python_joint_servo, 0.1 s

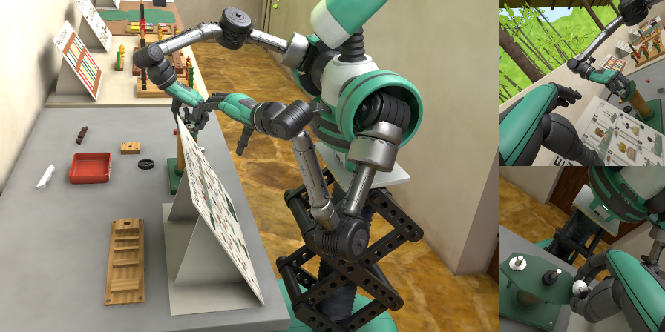R joints 118 14 -114 64 145 -106 -128, 473 -56 1012, 0 1 -100, -100 9 1, 23, tips 15 27 124, 24 65 124, 6 66 124, -10 40 63, -21 39 57. L joints 29 27 25 129 92 -94 -21, 411 206 1118, 31 -52 -80, -41 69 -60, 96, tips 15 12 123, 21 -106 124, 4 -106 125, -13 -107 122, -28 -104 102. Torso joints 232. Base. Camera 578 1174 1536, -20 -86 -46, -98 19 7
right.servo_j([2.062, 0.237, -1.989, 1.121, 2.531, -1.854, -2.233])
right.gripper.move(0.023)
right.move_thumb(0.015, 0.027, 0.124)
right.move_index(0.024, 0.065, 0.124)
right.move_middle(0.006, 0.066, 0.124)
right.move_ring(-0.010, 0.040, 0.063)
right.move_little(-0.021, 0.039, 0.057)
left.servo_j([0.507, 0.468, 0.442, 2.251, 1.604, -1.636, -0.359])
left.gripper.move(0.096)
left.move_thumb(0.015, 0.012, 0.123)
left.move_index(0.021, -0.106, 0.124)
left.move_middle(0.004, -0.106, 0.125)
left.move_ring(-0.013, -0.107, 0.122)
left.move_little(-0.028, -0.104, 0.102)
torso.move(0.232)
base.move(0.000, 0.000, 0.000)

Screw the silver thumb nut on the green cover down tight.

right.servo_j([2.039, 0.427, -1.896, 1.279, 2.555, -1.618, -1.775])
right.gripper.move(0.008)
right.move_thumb(0.020, 0.067, 0.105)
right.move_index(0.021, 0.046, 0.117)
right.move_middle(0.006, 0.047, 0.116)
right.move_ring(-0.010, 0.041, 0.061)
right.move_little(-0.021, 0.040, 0.055)
left.servo_j([0.518, 0.473, 0.441, 2.250, 1.608, -1.638, -0.351])
torso.move(0.229)
